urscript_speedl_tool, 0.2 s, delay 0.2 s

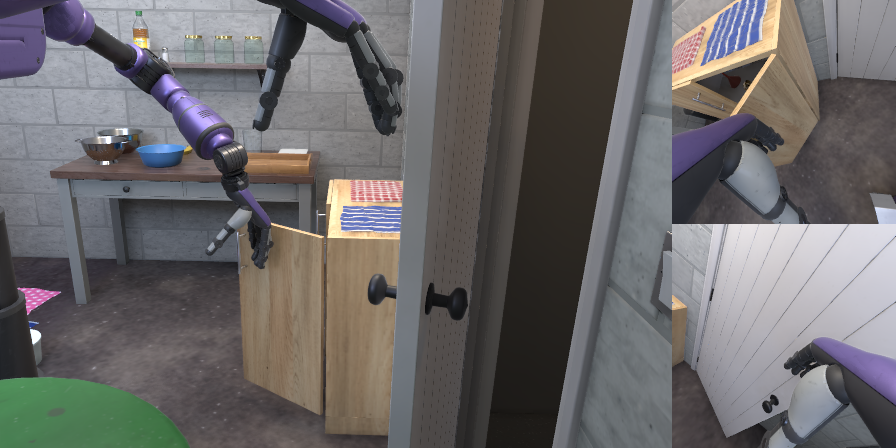R -19 120 887, 0 100 0, 100 0 7, 168, tips 26 -18 216, 37 182 218, 7 183 219, -22 184 213, -49 181 180. L -323 688 1665, -40 90 -20, -72 -44 -54, 168, tips 26 19 216, 37 -182 218, 7 -183 219, -22 -184 213, -49 -181 180. Camera 1419, 1 32 95, 100 -2 0

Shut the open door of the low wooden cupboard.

speedl(in_tool([0.000, 0.000, 0.000, 0.00, 0.00, 0.00]), a=5) # right
rq_move(0) # right
set_thumb([0.000, 0.000, 0.000]) # right
set_index([0.000, 0.000, 0.000]) # right
set_middle([0.000, 0.000, 0.000]) # right
set_ring([0.000, 0.000, 0.000]) # right
set_little([0.000, 0.000, 0.000]) # right
speedl(in_tool([-0.094, -0.114, -0.029, 0.13, -0.04, 0.27]), a=5) # left
rq_move(0) # left
set_thumb([0.000, 0.000, 0.000]) # left
set_index([0.000, 0.000, 0.000]) # left
set_middle([0.000, 0.000, 0.000]) # left
set_ring([0.000, 0.000, 0.000]) # left
set_little([0.000, 0.000, 0.000]) # left
